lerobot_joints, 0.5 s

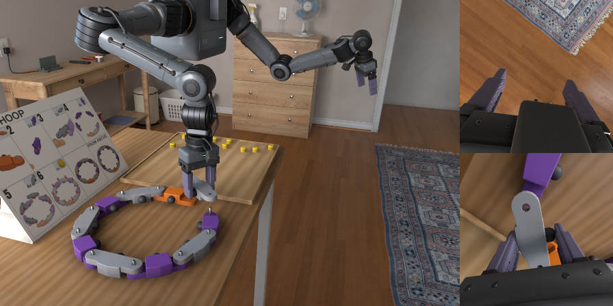R joints 81 90 -102 101 -69 -4 -50, 330 -559 68, 0 0 -100, -51 -86 0, 56. L joints 39 17 -15 83 17 -108 21, 639 354 183, 21 28 -94, 57 -81 -11, 94. Torso joints 425. Base. Camera 762 -1338 561, -37 84 -40, 91 41 2
{"right_j1.pos": 81.0, "right_j2.pos": 90.5, "right_j3.pos": -102.0, "right_j4.pos": 101.0, "right_j5.pos": -69.3, "right_j6.pos": -3.6, "right_j7.pos": -49.6, "right_grip.pos": 60, "left_j1.pos": 39.0, "left_j2.pos": 16.9, "left_j3.pos": -14.5, "left_j4.pos": 82.8, "left_j5.pos": 17.4, "left_j6.pos": -108.3, "left_j7.pos": 21.2, "left_grip.pos": 100, "t1.pos": 424.7, "forward.pos": 0.0, "left.pos": 0.0, "turn_left.pos": 0.0}

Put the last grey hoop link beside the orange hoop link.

{"right_j1.pos": 78.7, "right_j2.pos": 89.4, "right_j3.pos": -103.4, "right_j4.pos": 99.1, "right_j5.pos": -65.6, "right_j6.pos": -3.7, "right_j7.pos": -51.5, "right_grip.pos": 49, "left_j1.pos": 39.1, "left_j2.pos": 16.9, "left_j3.pos": -14.6, "left_j4.pos": 82.7, "left_j5.pos": 17.4, "left_j6.pos": -108.2, "left_j7.pos": 21.2, "left_grip.pos": 100, "t1.pos": 424.8, "forward.pos": -0.2, "left.pos": 0.1, "turn_left.pos": 0.0}
